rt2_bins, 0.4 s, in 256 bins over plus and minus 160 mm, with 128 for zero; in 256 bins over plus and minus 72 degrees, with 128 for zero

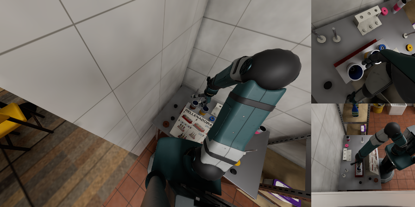R 500 -22 242, 8 60 -80, -11 -79 -60, 91, tips 15 -7 124, 23 99 126, 7 100 125. Base. Camera 5 189 931, 49 12 -86, 24 -97 0

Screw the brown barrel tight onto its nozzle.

0 132 126 126 128 128 208 13 128 128 128 128 128 128 128 128 128 128 128 128
